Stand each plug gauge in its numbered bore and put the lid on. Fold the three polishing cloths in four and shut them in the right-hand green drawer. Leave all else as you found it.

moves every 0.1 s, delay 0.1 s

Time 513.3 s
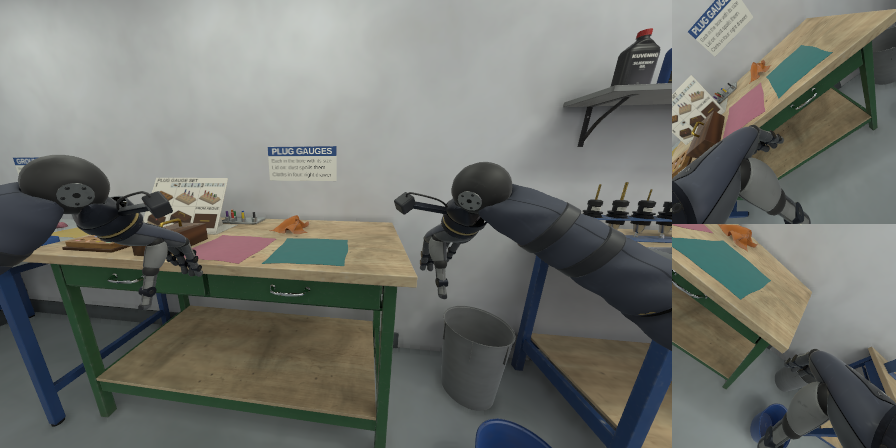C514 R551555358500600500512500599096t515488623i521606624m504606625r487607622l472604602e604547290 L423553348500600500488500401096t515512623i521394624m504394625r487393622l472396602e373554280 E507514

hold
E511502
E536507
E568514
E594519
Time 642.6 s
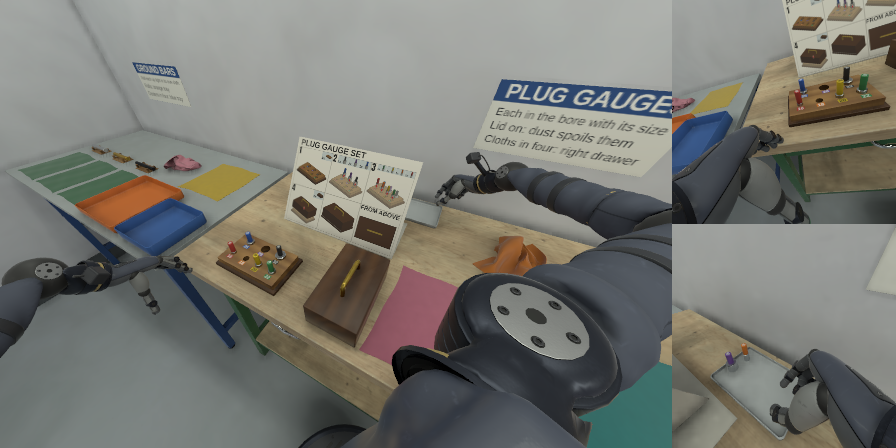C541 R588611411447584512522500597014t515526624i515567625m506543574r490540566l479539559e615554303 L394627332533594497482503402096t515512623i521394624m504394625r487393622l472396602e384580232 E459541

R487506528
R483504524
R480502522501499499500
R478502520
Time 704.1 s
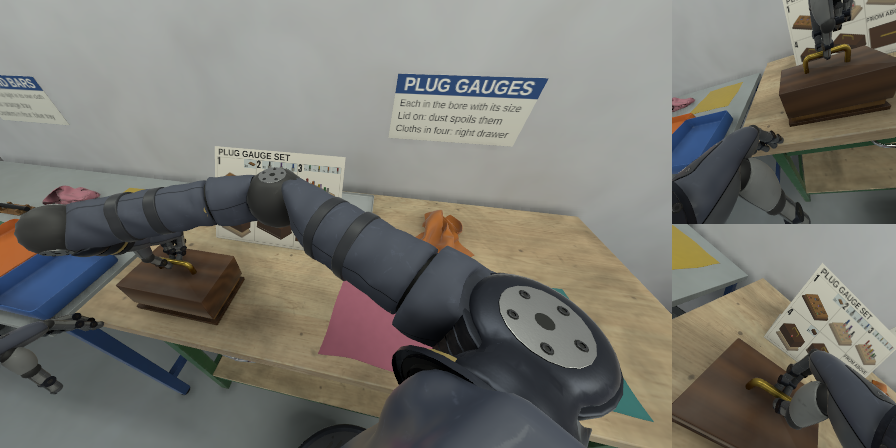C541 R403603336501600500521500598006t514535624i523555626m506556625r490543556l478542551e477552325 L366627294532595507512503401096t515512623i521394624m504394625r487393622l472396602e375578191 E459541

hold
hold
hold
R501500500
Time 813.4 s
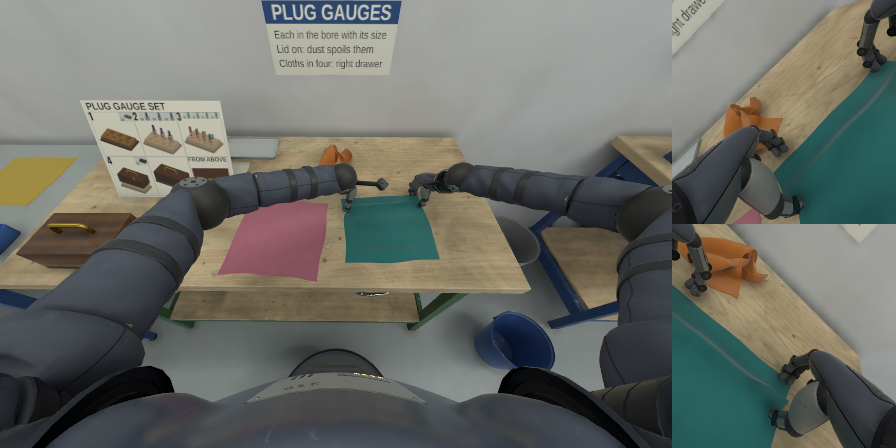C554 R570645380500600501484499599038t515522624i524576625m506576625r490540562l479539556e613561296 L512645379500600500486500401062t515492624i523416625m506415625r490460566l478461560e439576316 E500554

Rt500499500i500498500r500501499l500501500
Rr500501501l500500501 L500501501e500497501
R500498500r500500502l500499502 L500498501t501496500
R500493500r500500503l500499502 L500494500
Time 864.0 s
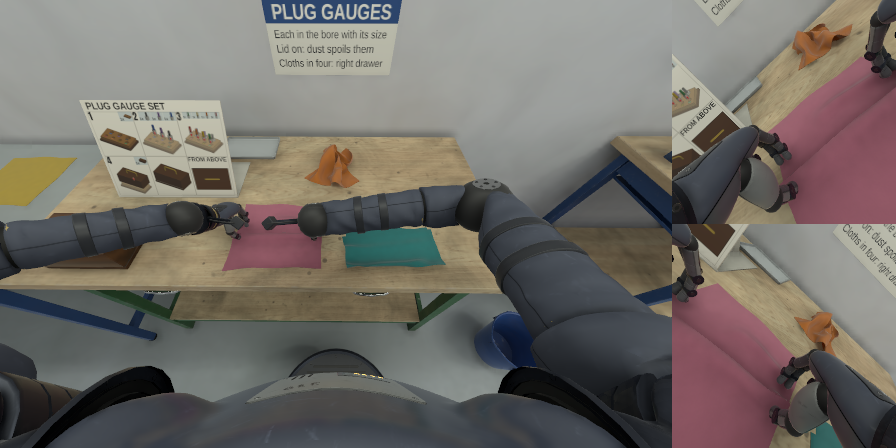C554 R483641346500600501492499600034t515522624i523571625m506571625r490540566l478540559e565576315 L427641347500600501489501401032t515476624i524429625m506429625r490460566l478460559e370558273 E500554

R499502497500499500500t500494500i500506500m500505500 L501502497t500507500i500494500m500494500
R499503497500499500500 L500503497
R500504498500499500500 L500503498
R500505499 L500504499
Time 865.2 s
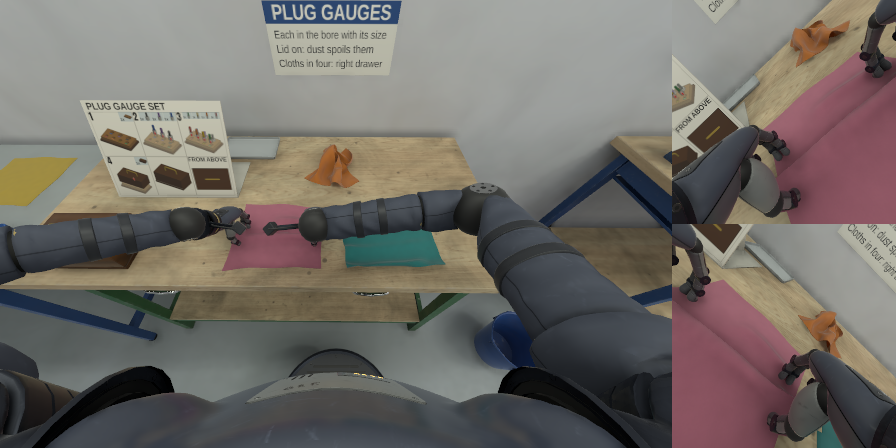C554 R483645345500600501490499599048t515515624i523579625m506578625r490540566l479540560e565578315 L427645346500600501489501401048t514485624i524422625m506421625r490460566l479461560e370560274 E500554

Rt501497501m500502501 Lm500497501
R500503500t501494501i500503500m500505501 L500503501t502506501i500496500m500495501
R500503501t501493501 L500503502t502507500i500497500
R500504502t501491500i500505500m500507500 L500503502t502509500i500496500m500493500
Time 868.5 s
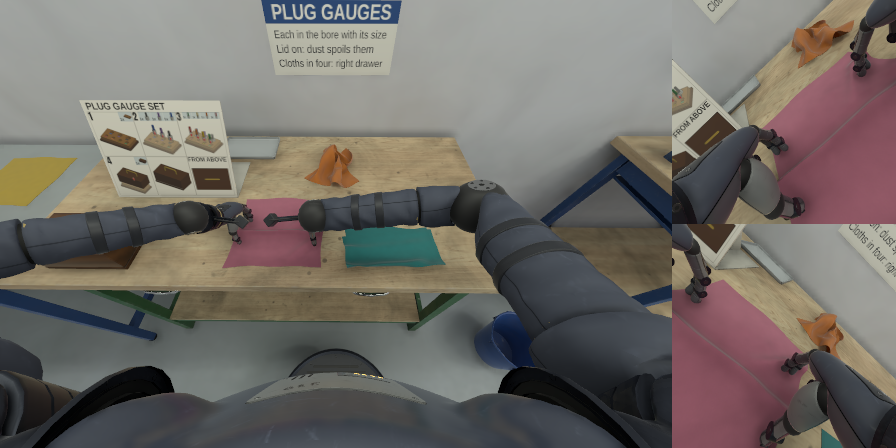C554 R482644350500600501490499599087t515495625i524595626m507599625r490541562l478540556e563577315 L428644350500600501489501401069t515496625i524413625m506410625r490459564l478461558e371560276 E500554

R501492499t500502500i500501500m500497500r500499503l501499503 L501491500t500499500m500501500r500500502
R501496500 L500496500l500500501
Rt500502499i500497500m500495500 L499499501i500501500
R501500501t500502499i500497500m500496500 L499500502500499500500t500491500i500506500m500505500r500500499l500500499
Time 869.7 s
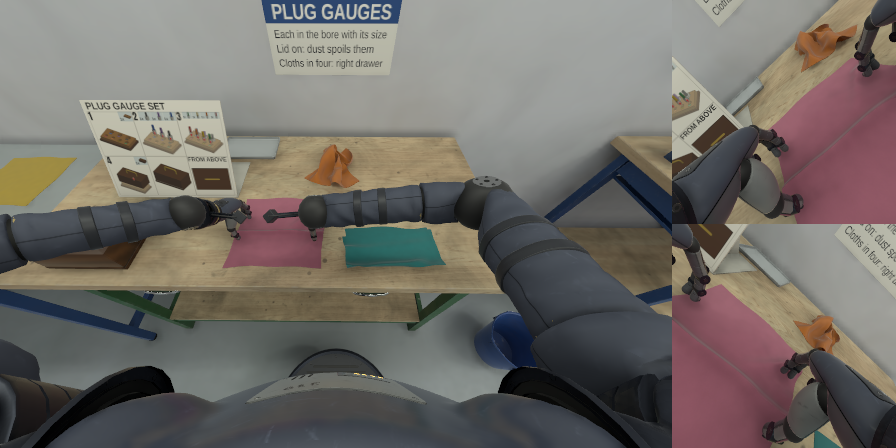C554 R483641351500600501490499599072t516503625i524590625m506590625r490540566l479539560e564575315 L428641350500600501490501401063t515492625i524414625m506414625r490460566l479461560e371558276 E500554

Rt500502500i500499500
Rt500508500i500495500m500495500r500500499l500500499
Rt500500499i500499500m500499500r500501500l500500501
R501500500t500499500
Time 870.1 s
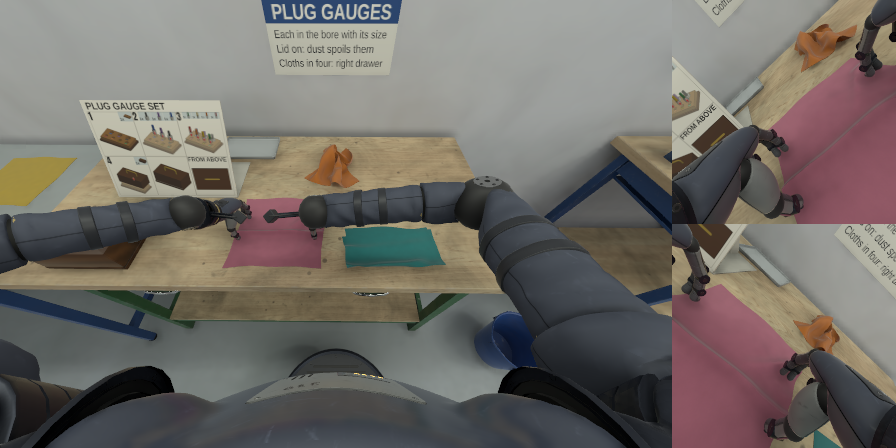C554 R483641351500600501490499599060t515510625i524585625m506585625r490540565l478539559e565575316 L428641350500600501490501401063t515492625i524414625m506414625r490460566l479461560e371558276 E500554

Rt500503500i500497500m500497500r500501500l501500500
Rt500503500i500497500r500500501l501500500 Lt500499500i500501500m500501500
R501500500t500506500i500498500m500498500r500499500 Lt501492500i500504500m500504500r500500498l500500499
Rt500513498i500494499m500494499r500500498l500500498 L500501501t500496500i500505500m500505500r499500500l501500500
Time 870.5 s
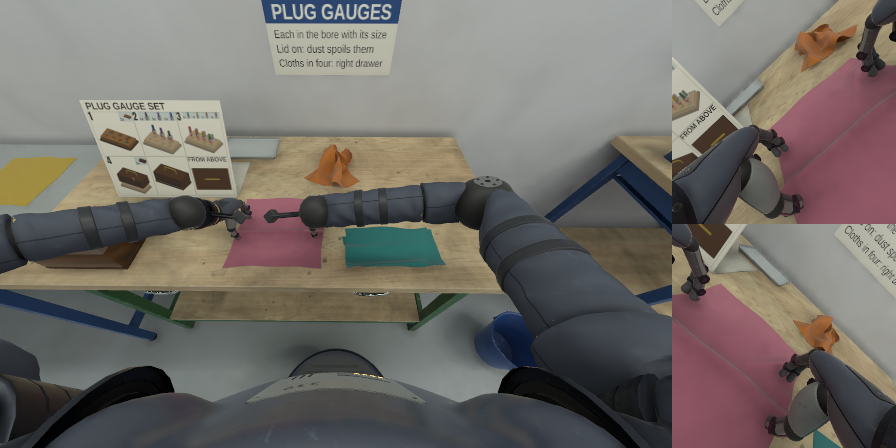C554 R483641351500600501490499599056t515512625i523583626m506582625r490541566l479539559e565575316 L428641350500600501490501401062t515492625i524415625m506415625r490460566l479461560e371558276 E500554

R501502500t500501500i500499500m500499500r500499500l499500500 L500502501500499500500t500496500i500505500m500505500
R501503500t500508499i500494499m500494499r500500499l500500499 L500503501t500497500i500505500m500505500r500500501l500500501
R501504500t500499501i500497501m500498501r500500502l500500501 L500504501i500504500m500504500
R501505500t500503500i500495500m500496500 L500505501t500496500i500505500m500505500
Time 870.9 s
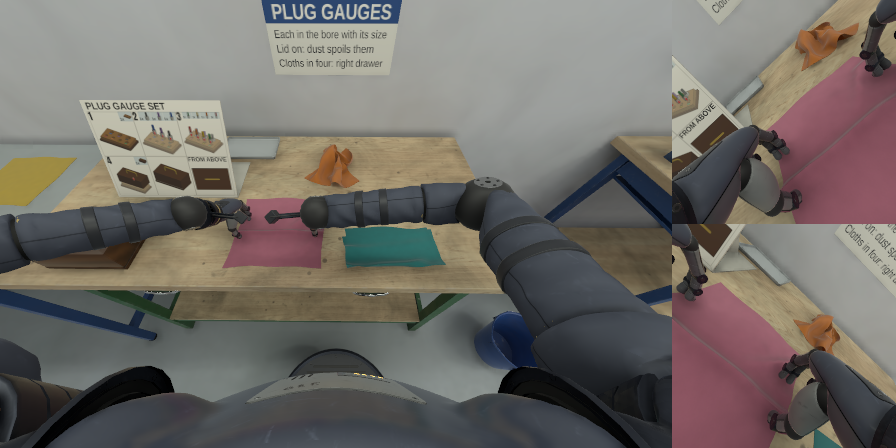C554 R483642351500600501490499599044t515519624i523578625m506578625r490540565l478539559e565576315 L428642350500600501490501400050t515486625i524421625m506421625r490460566l479461560e371558276 E500554

R500506500i500496501m500496501r500500501 L500505500t500496500i500505500m500504500
R500506500i500499500m500499500 L500505500t500496500i500505500m500504500
R500505499t500508499i500496499m500496499r500500498l501500499 L500504500t500496500i500503500m500503500
R500503499t500501500i500498500m500499500r500500499l501500500 L500504500t500495499i500503499m500503499r500500499l501500499
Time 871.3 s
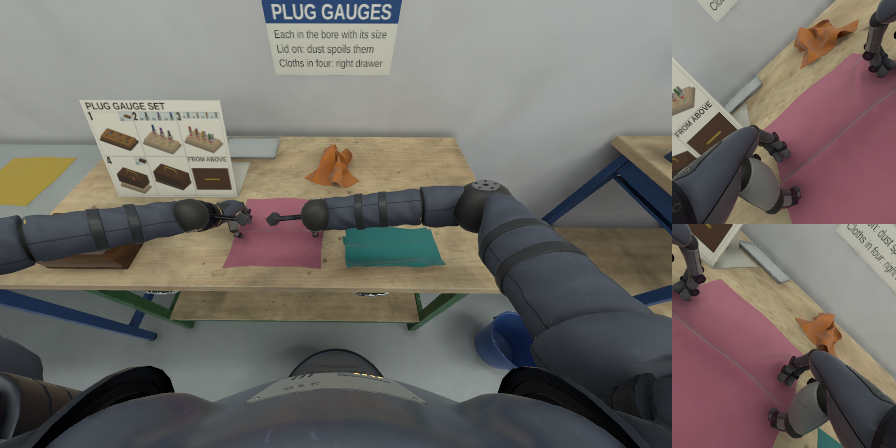C554 R484644351500600501490499599039t515520624i523575626m506575625r490540566l478539559e565577315 L428644351500600501490501400040t515482625i524427625m506426625r490460566l478461560e372559277 E500554

R500502500t500506499i500495499m500496499r500500498l500500499 Lt500498500i500501500m500501500r500501500l501500500
R500502500t501508498i500494499m500495499r500500497l500500497 L500502499r500501500
Rt500506499i500495499l501500497 L500502500i500499500r500500501
R500502501t500502500i500498500m500498500r500500497 Li500499500
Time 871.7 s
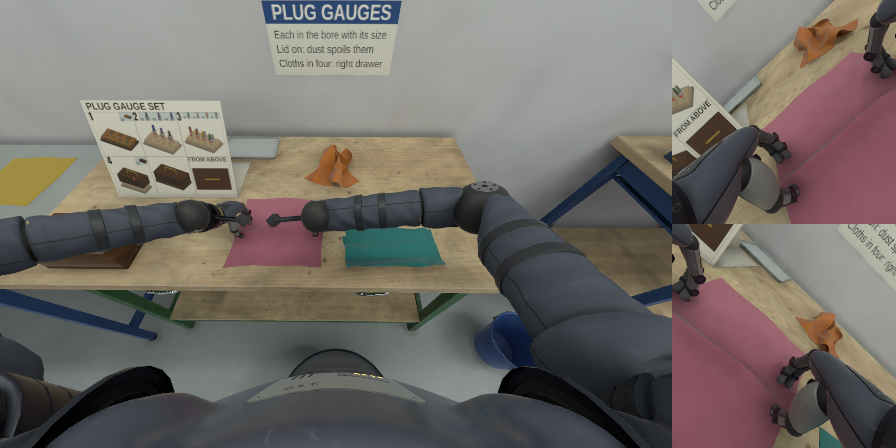C554 R483645351500600501490499599027t516528623i523568624m506570624r490540563l479539557e565578315 L428644351500600501490501400036t515479624i524428625m506428625r490460566l479461560e372560278 E500554

Rt500498501r500500497l501501498 Lr500499500
Rm500500501r500501498
Rt500497501i500501501m500500501l500501499
Rr500501500 Lt500497500i500501500m500501500
Rt500496501i500502501m500501501r500500502l500500502 Lt500492499i500503500m500503500r500500498l500500498
Rt500495501i500503500m500502500r500499504l500500503 Lt501491498m500504499r500500497l500500497
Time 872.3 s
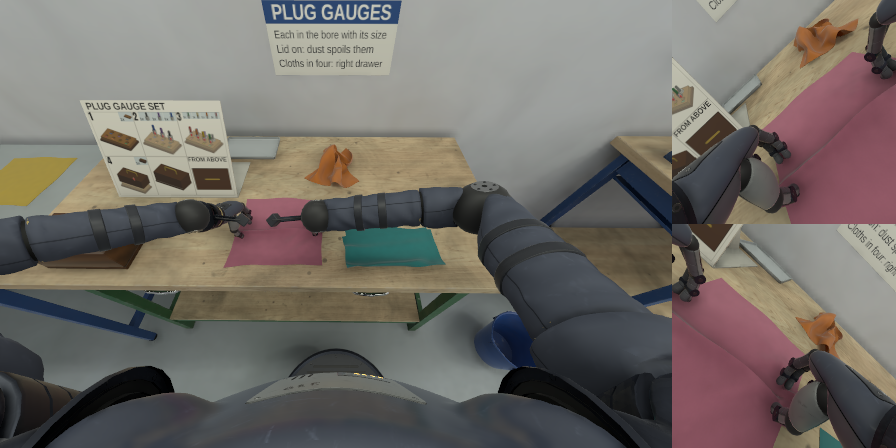C554 R483645351500600501490499599025t515528623i523567625m506569625r490541560l479540555e565578315 L428644351500600501490501400036t515479625i524428625m506428625r490460566l479461560e372560278 E500554

Ri500504500m500502500r500499505l500500503 Li500503499
Rt500495501m500502500l500500502 Lt500497500i500502500r500500497l500500497
Rt500494501l500500502 Lt500501501i500501500r500500497
R501502499t499496501i500499500m500500501 L499501499l500499498
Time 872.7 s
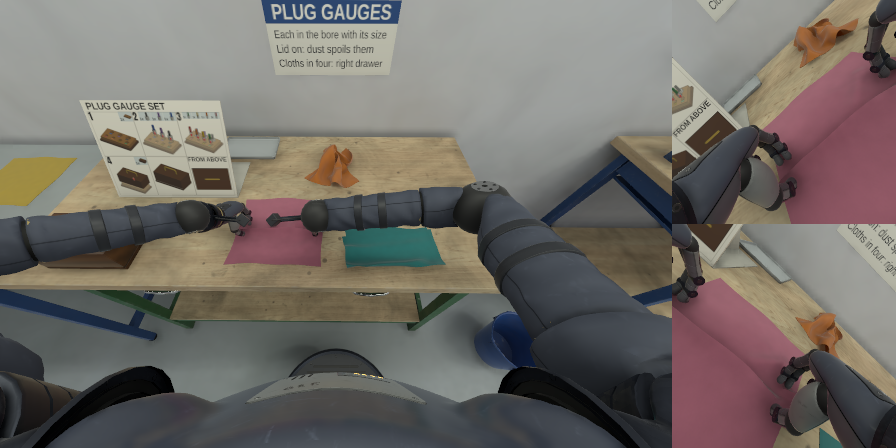C554 R483645351500600501490499599030t515526624i523571625m506571625r490540565l479540558e565578315 L428645351500600501490501400025t516471623i524431625m506431624r490460563l479461557e372560277 E500554

R501502498t499496501l500499501 Lt500501500i500501500r500499498
Rt500501500i500499500m500499500 L499502498m500501501
R500503498t501508499i500497500m500496499r500501499l500500499 Lr500499500
R500503497t501514497i500494499m500493498r500500497l501500497 L500501498t500497500i499503500m500503500
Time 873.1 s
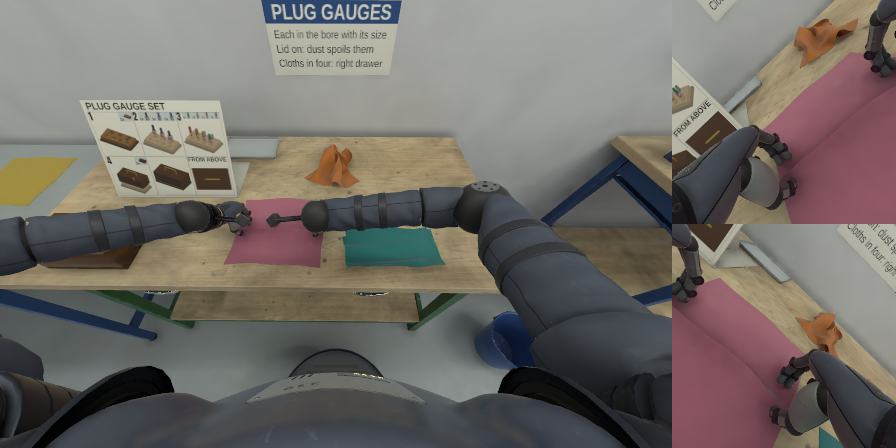C554 R483644351500600501490499599031t515524624i523570625m506571626r490540566l479539559e565578315 L428645350500600501490501400024t516470623i524431625m506432624r490459560l479460555e371560277 E500554

Rt502518495i499492498m500492497 L500502498t500494499i499504499m500504499r499499498l500500499
R501502499t502517495i499492498m500492497r500500497l501501497 L499502498t501489497i499506498m500506498l500499498
R501501499t501509498m500495499r500500497l500500498 L499501498i500506499
Rl500500498 L500501498t500493498m500504499r500499497l500499498
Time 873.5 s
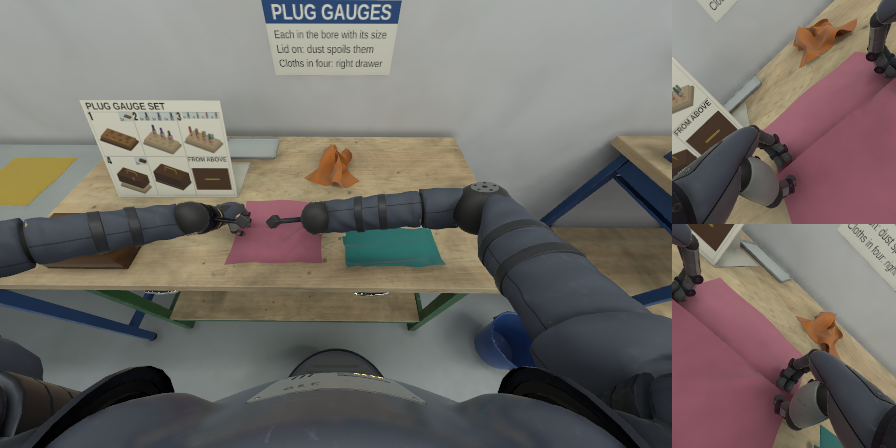C554 R484645350500600501490499599007t517541620i523563624m506563623r491540563l479540556e565578315 L428645350500600501490501400015t516465622i523435624m506436624r490458559l478459554e371560277 E500554

R501501498m500497500r500500497l500500498 Li500503500
R501501498t499500500i500498500l500501498 L500501498m500502500l500500498
Rt499497502i500499501m500499501r499500497l500501498 Lt500501501
Rt499495502i501500501m500500501r499501498l500501498 Lt500503502m500499501
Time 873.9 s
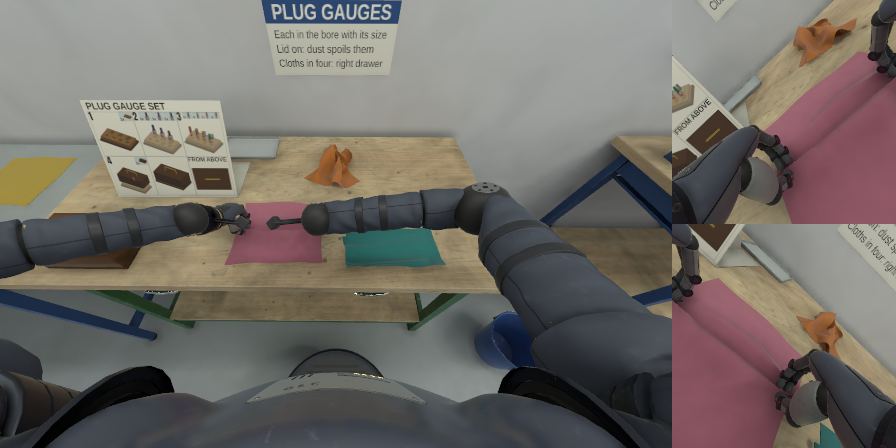C554 R484645349500600501490499599004t516543621i523562624m507561623r491540559l479540554e565578315 L428645349500600501490501400005t516459621i523438624m506440623r490457557l478458552e371560276 E500554

Rt499494502m500501501 Lt499505502i500500501l501500500
Rm500500501r500502501l500500501 Lt499505502m500498501r500500501l501500501
Rm500501501r500501502l500499502 Lt499505502i500499501m500499501r500501503l501501503
Rt500497502i500501501r500500503l501499503 Lt500505502r500501504
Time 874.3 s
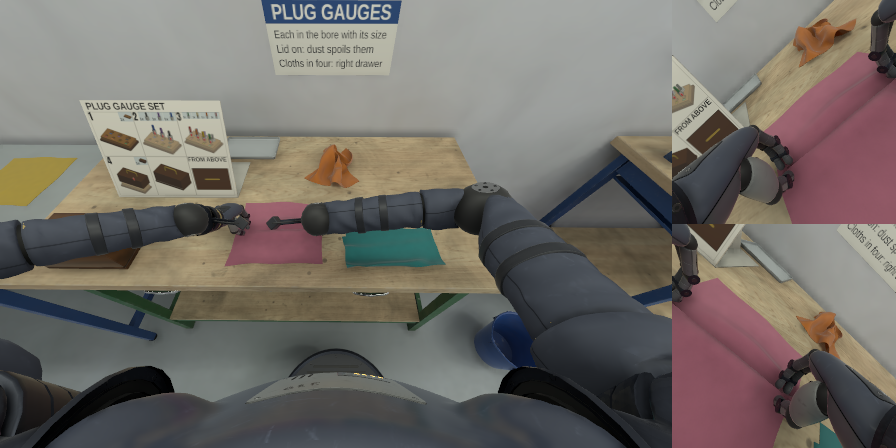C554 R484645349500600501490499599009t515537623i523561624m507561624r490541558l478541552e565578315 L427645349500600501490501400008t516462622i523439625m506439624r490457557l478459551e371560276 E500554

Rt500497501r500499503l501499503 Lr500501504l500501503
R500502498t500497501r500499503l501499503 L500501498r500501503l500501503
R500502495r500500503 L500501495r500501503
R500502491t500498501l500500502e500498501 L500502492l501501502
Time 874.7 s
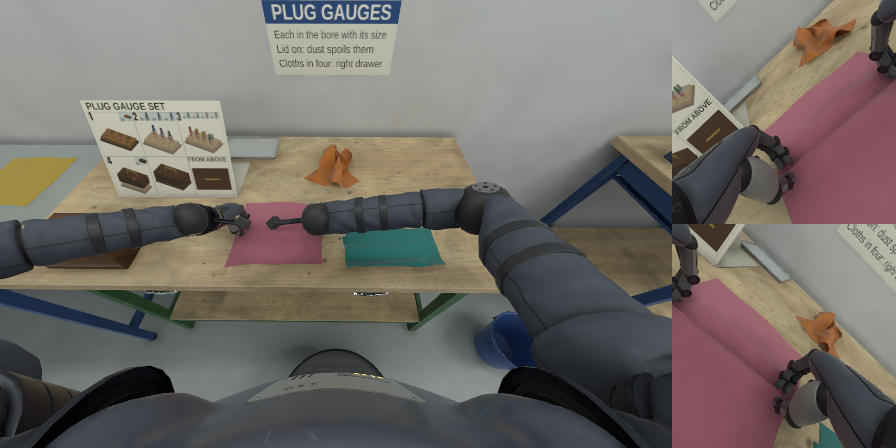C554 R484645349500600501490499599011t515536623i523562625m507562625r490541562l479540556e565578315 L427645349500600501490501400011t515464623i523438625m506438625r490459561l478460555e371560276 E500554

R500502487r500500502 L500501490r500500502l501500502
R500502486 L500501487
R500502485l500500501 L500502487
R500502485 L500502487r500500501l500500501
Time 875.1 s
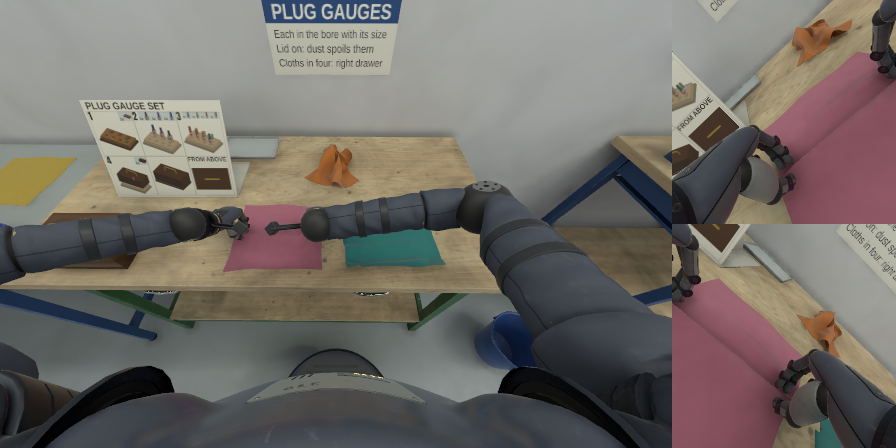C554 R484644345500600501490499599011t515536624i523562625m507562625r490541564l479539558e566578315 L427644345500600501491501400012t515465624i523437625m506438625r490459564l479461558e369560273 E500554

R500502485r500500501 L500501487
R500502486 L500501487
R500502485 L500502487
R500502485 L500502487t500503500
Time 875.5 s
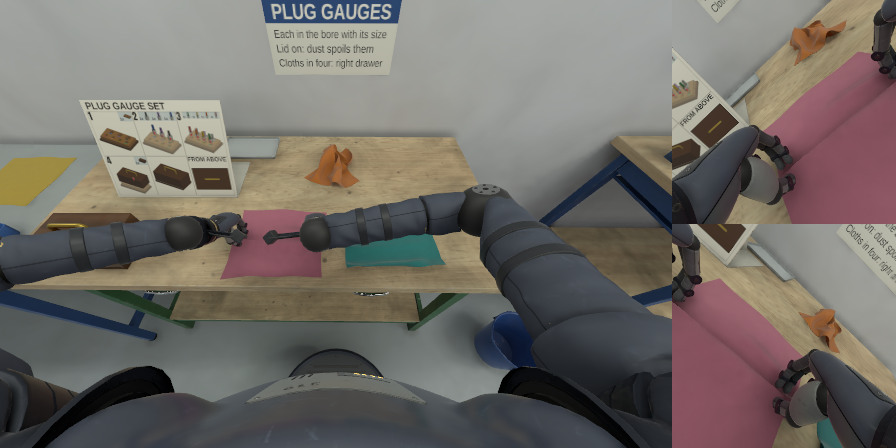C554 R484644339500600501490499599011t515536624i523562625m507562625r490541565l479539558e566579314 L428644339500600501490501400012t515465624i523437625m506438625r490459565l479461558e368560270 E500554

R500502485 L500501487
R500502485e499500500 L500501487
R500502485 L500501487
R500502485 L500501487t500501501
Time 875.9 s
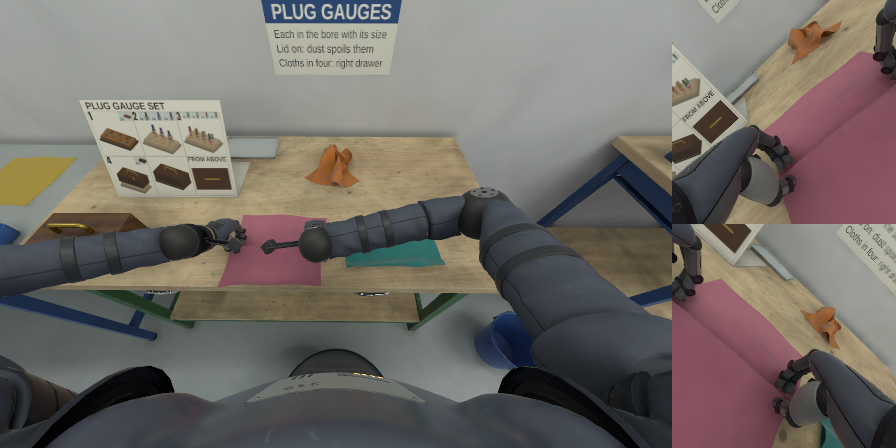C554 R484645333500600501490499599011t515536624i523562625m507562625r490541565l479539558e566580314 L428644334500600501491501400014t515467623i523437625m506438625r490459565l479461559e366560266 E500554

R500502485 L500501487
R500502487 L500501488
R500502489 L500502491
R499502492 L500502494
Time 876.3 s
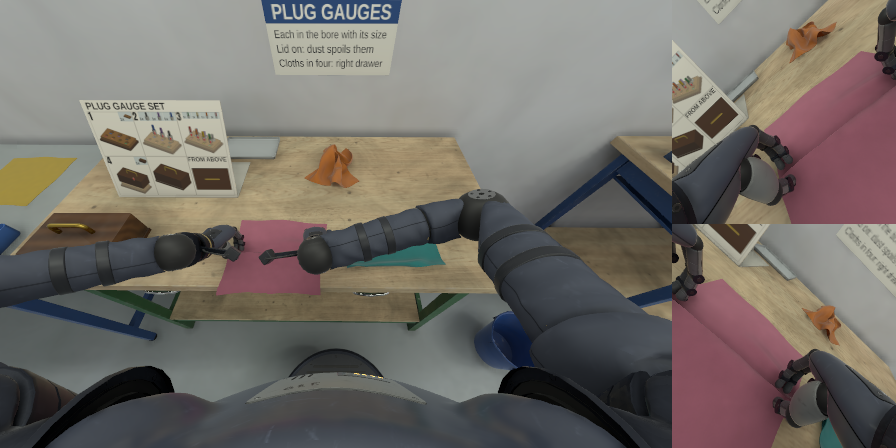C554 R484645327500600501490499599011t515536624i523562625m507562625r490541565l479539558e566581313 L428645329500600501491501400014t515466624i523437625m506438625r490459565l479461559e365560263 E500554

hold
hold
hold
hold
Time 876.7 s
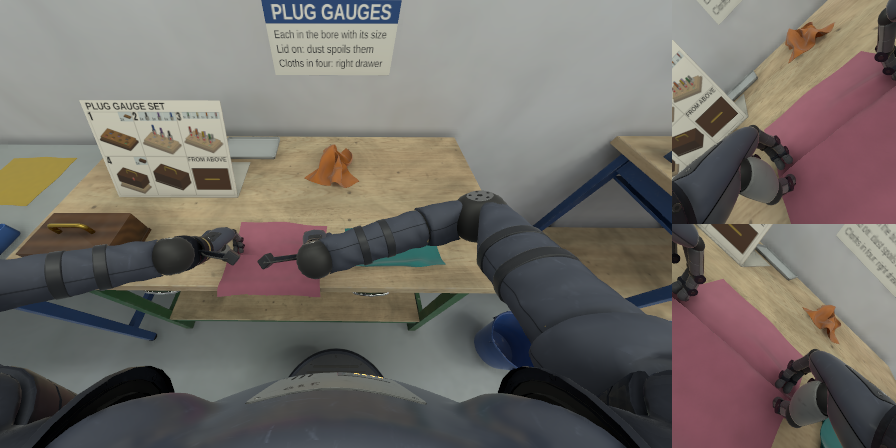C554 R484645325500600501490499599011t515536624i523562625m507562625r490541565l479539558e565582313 L428645327500600501490501400013t515466624i523437625m506438625r490459565l479461559e365560262 E500554

hold
R500499498 L499498498
R500495497 L500494497
R500489496 L500488496
R500485494t500495500i500502500m500502500r500500501l500500501 L500485495t500504500i500498500m500497500r500501501l500500501
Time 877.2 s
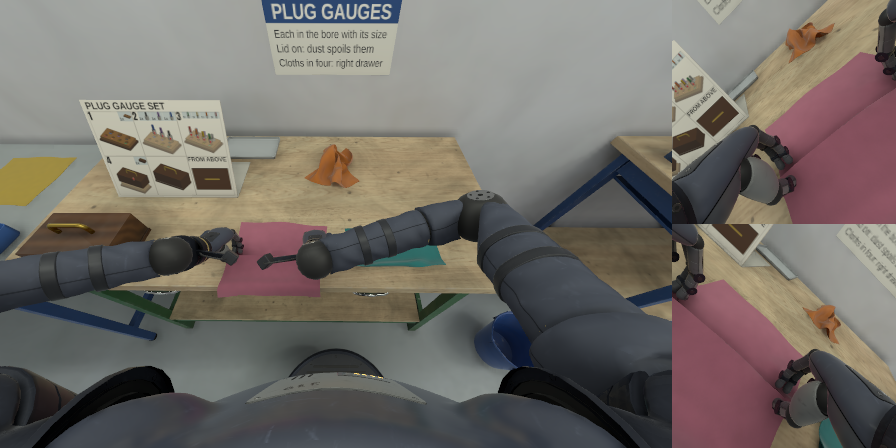C554 R484643324500600501490499599013t515534624i523562625m507562625r490541565l479539558e565582313 L428643326500600501490501400015t515468624i523437625m506438625r490459565l479461559e365559261 E500554

R500484492t500495500i500503500m500503500 L500485493m500497501
R500486492501499500500t500495500e499493503 L500487492501500500500t500504500i500497500m500496501
R501491491505498501500t500497500i500502500m500502500e499495502 L499490491504501499500
R501495489508498502500t500496500i500503500m500503500e499500500 L499494489508502498500t500503500i500497500m500497500
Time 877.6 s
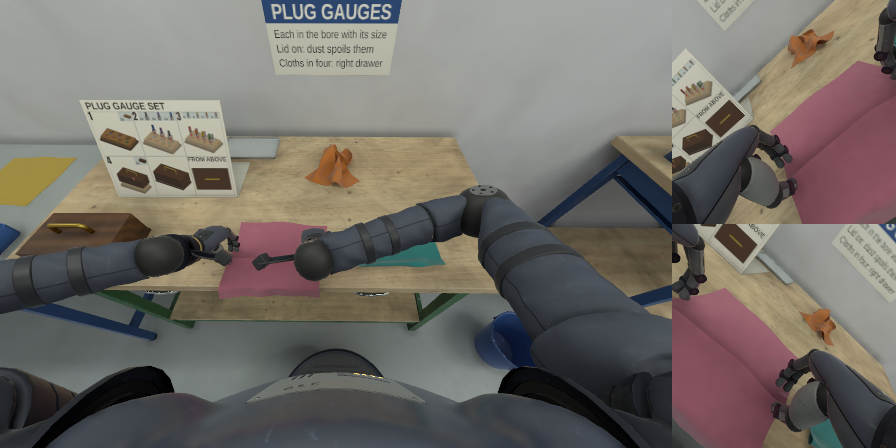C554 R484637321500600503489497599021t515529624i523565625m507565625r490541566l478539559e565579314 L427637323500600503490503400022t515472624i523435625m506435626r490460566l479461559e363557257 E500554

R502497486512497503500e497503499 L498497485512502498500
R502498482514496503500t500496500i500504500m500504500 L497498481514503497500t500503500i500497500m500497500
R502498480515496503500 L497499479516504497500
R502499479516496503500t500496500i500503500m500504500 L497499478516504497500t500504500i500496500m500497500
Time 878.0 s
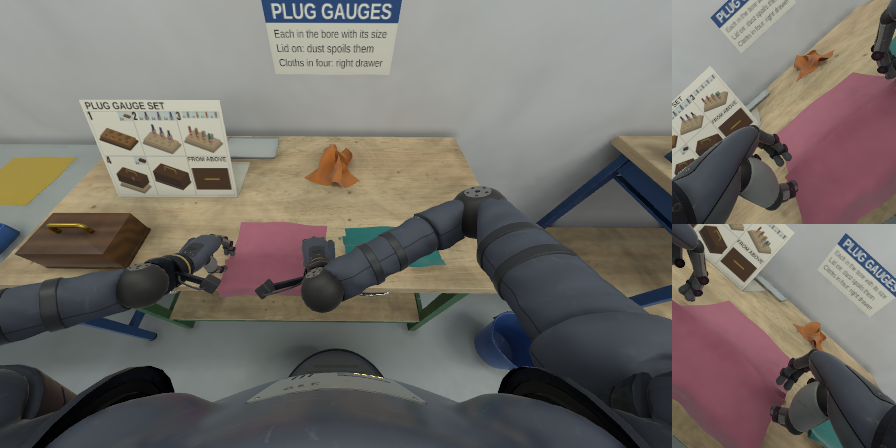C554 R485635316495598520485479597028t515525624i523568625m507568625r490541566l478539559e564580314 L426635317504598520487521403027t515474624i523432625m506432626r490460566l479461559e361555246 E500554

R502500479517495504500i500502500e492515494 L497499478516504497500
R502500480516495504500t500496500i500503500m500503500e495521490 L497499479516503497500t500504500i500497500m500497500
R503499480516496504500e496524488 L498499479517503497500i500498500m500497500
R503500480516496504500t500497500i500504500m500503500e495524487 L498499479517504496500t500504500i500497500m500496500
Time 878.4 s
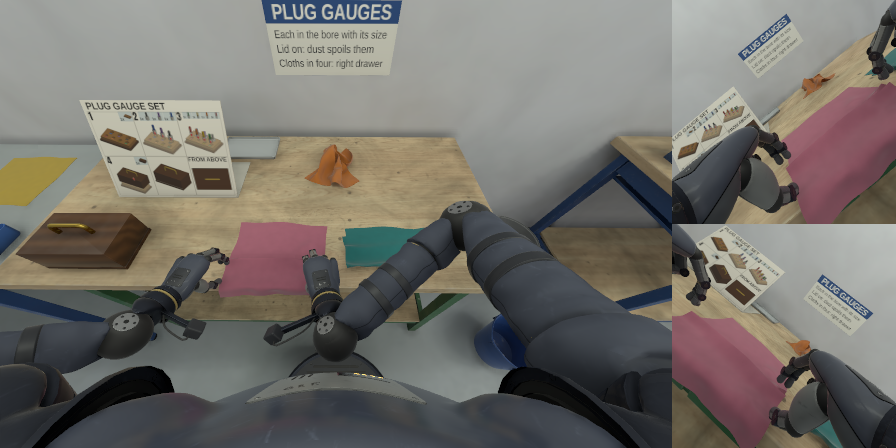C554 R485635308487590542480456588035t515522624i523572625m507572625r490541566l478539559e561587311 L425635309510590542484543411035t515478624i523428625m506429626r490460566l479461559e361553237 E500554

R503500480516496504500e496524486 L497499479517504496500
R502500480516496504500t500496500i500504500m500504500e501527483 L497500480516504497500t500504500i500496500m500497500
R502502482516496504500e505528480 L498502482516504497500m500498500
R503505484516496503500t500497500i500503500m500503500e507526480 L498503484516504497500t500503500i500497500m500497500
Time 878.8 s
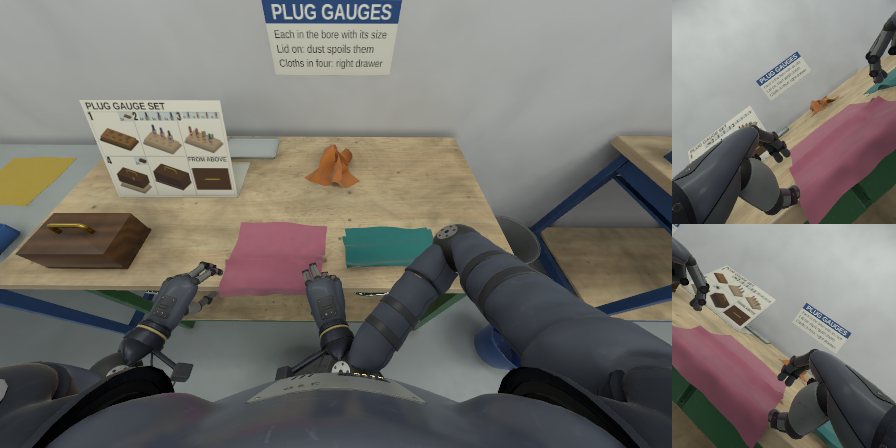C554 R486634300479576561479435573042t515518624i523576625m507576625r490541566l478539559e560597305 L424634301517577562482564425042t515482624i523425625m506425626r490460566l479461559e361553236 E500554

R502507487515496503500e507521482 L499506486515503497500
R501509490513497503500i500501500e508519483 L499509489513503497500e503524515
R501515492510498503500e509519481 L499515492511502498500e505528513
R501521494509499503500e509519479 L499521494508500498500e507532514
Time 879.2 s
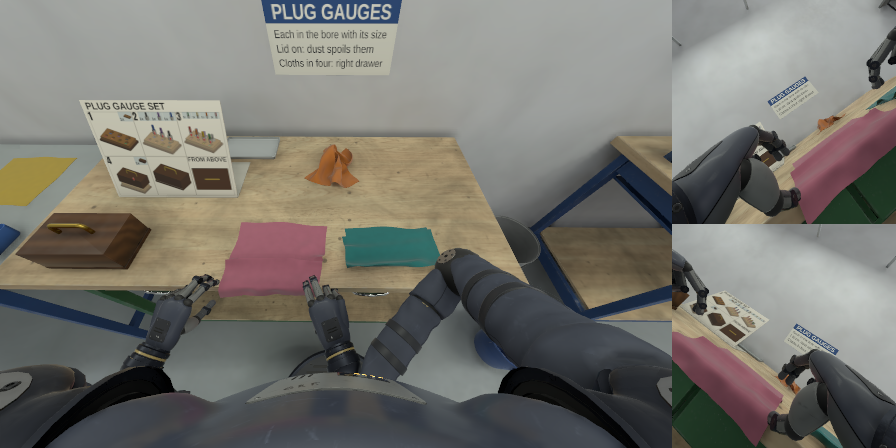C554 R486637295473561574479421557046t515516624i524578625m507578625r490541566l478539559e563607297 L424636295523562575482579441047t515484624i523423625m506422626r490460566l479461559e362560243 E500554

R500523497508500503500e509518479 L500523498508499498500
R500523501506500503500e508516480 L501523501507500498500
R499519505505500502500e508513483 L502519505505500499500
R498514508504500501500e508509486 L503514509503500499500
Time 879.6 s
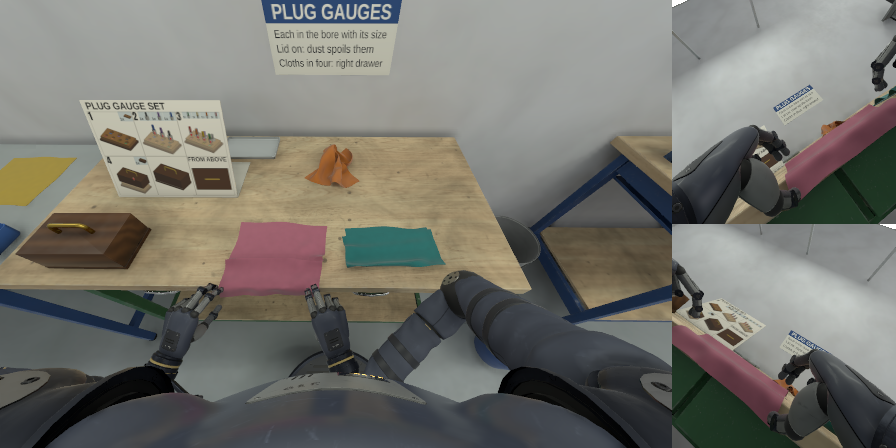C554 R486646294470552580482415549046t515516624i524578625m507578625r490541566l478539559e566615288 L424645295525552582485586451047t515484624i523423625m506422626r490460566l479461559e365574249 E500554

R496508511502500501500e507505491 L503509511
R496504512e505502496 L504504512
R496502513e504500498 L504501513
R496500513e504500499 L504500513
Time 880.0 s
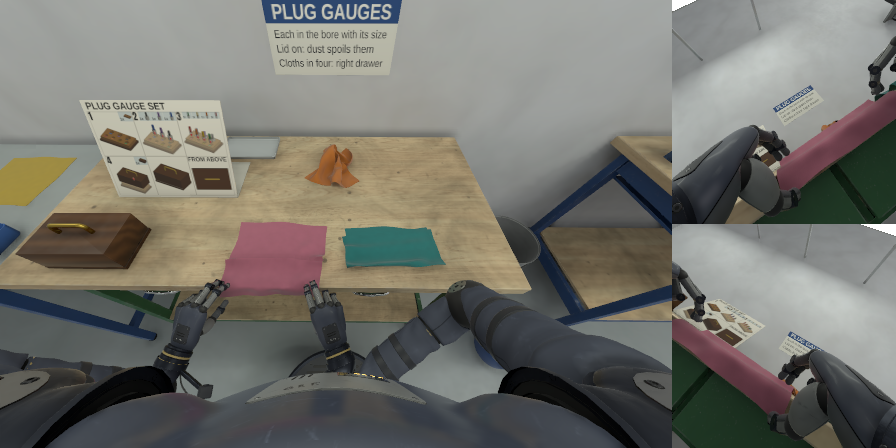C554 R485649299470549582483413546046t515516624i524578625m507578625r490541566l478539559e569617284 L425649300526550583486587452047t515484624i523423625m506422626r490460566l479461559e367579252 E500554

R496499511e504501498 L503500511
R497500508e503501497 L503500509
R498500504e502501498
hold
